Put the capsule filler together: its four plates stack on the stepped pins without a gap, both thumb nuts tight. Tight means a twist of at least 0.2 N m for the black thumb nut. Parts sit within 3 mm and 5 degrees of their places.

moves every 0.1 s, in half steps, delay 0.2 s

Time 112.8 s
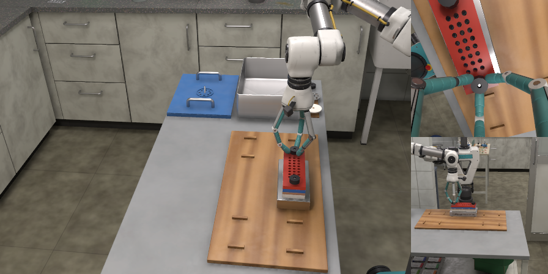C534 R554698529500600500451500587020t500483698i514508699m485509699e583608614

hold
hold
Rt500508498i487496496m511491496
R504494499500492500500t500503499i496499499m504497499
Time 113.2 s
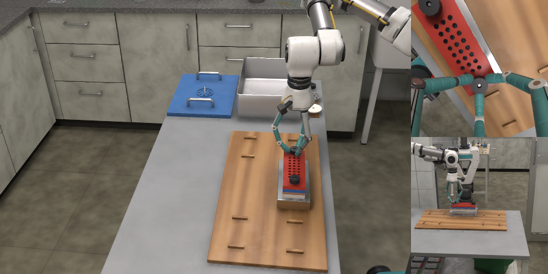C534 R554698529500600500463500593020t500483698i514508699m485508699e583608614

R504496499500450500500t500499500i501500500m499500500e500506502
R504498499500402500500t500499500i501501500m499501500
R504498497500364500500t500499500i501501500m499501500
R502498498500344500500t500498500i502501500m498502500e495524505
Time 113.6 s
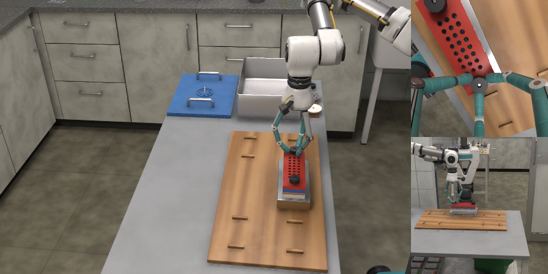C534 R554698529500600500452500587024t500481699i516509699m484509699e583608615

R502498498500338500500
R502498498500336500500t500499500
R504498497500336500500i501501500m499501500e497522507
R504498497500336500500t500499500i502501500
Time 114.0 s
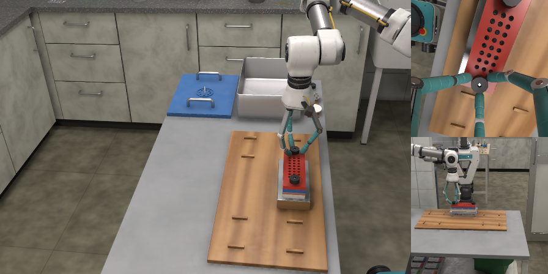C534 R554697529500600500403500524028t500479699i518510699m482511699e582611615

R502498498500336500500t500498500m499501500
R502498498500334500500e497524507
R502498498500334502500m499500500
R502498498500334502500
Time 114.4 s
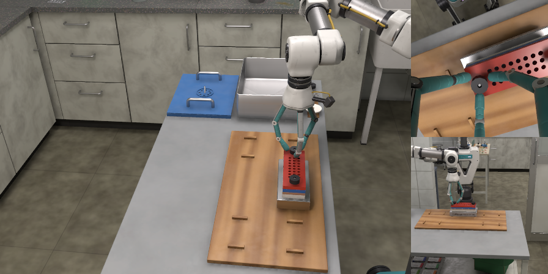C534 R554697529500600500414500448031t500478699i519511699m481511699e581615616

R504498497500336502500e499524506
R502498498502336500500
R502498498502336500500e497520505
R502498498500336500500e498520502
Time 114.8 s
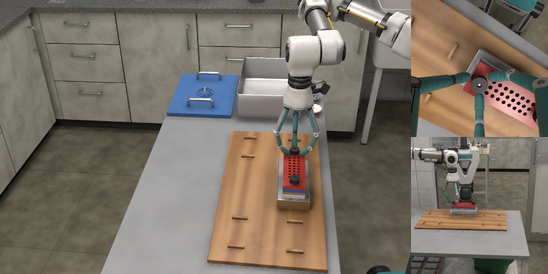C534 R554698529500600500498500400032t500477699i520511699m480511699e581619616

R502498498500334500500
R502496498500334500500e501516508
R504498497500334500500
R502498500500336500500
